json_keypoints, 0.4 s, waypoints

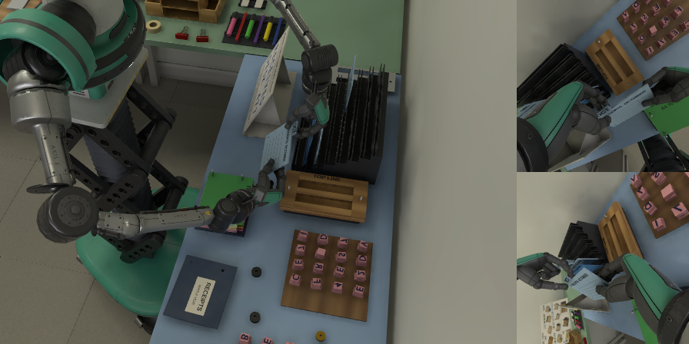R 461 -71 145, -11 99 4, 75 11 -65, 0, tips 15 39 124, 24 54 125, 6 54 125, -10 41 58, -21 40 52. L 489 17 194, -63 -6 -77, -77 -7 64, 13, tips 15 -33 124, 24 -60 125, 6 -60 125, -10 -42 57, -22 -41 52. Base. Camera 630 -882 1184, -15 59 -79, 97 25 0
{"right": {"points": [473.8, -190.4, 140.9, 453.4, -72.2, 152.0, 468.4, -70.1, 138.9], "thumb": [14.9, 39.4, 124.4], "index": [23.6, 54.0, 125.2], "middle": [6.3, 53.6, 125.1], "ring": [-9.6, 41.1, 57.5], "little": [-21.3, 40.0, 52.5]}, "left": {"points": [565.5, 23.7, 286.8, 476.9, 15.6, 204.6, 501.9, 17.8, 183.9], "thumb": [15.1, -32.8, 124.0], "index": [24.0, -60.4, 125.3], "middle": [6.3, -60.5, 124.9], "ring": [-9.8, -42.5, 57.4], "little": [-22.1, -40.6, 51.6]}, "base": [0.0, 0.0, 0.000]}

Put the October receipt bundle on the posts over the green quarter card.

{"right": {"points": [473.9, -190.3, 141.2, 453.4, -72.2, 152.2, 468.4, -70.1, 139.2], "thumb": [16.9, 52.5, 119.3], "index": [22.9, 48.4, 122.7], "middle": [5.8, 47.4, 122.0], "ring": [-9.6, 41.7, 56.3], "little": [-21.2, 40.6, 51.2]}, "left": {"points": [572.3, 24.9, 295.8, 483.3, 16.3, 213.9, 510.1, 18.7, 191.8], "thumb": [15.2, -31.6, 124.0], "index": [24.1, -61.7, 125.4], "middle": [6.3, -62.0, 125.0], "ring": [-9.8, -39.1, 63.4], "little": [-21.4, -39.3, 56.9]}, "base": [0.0, -0.4, -0.001]}
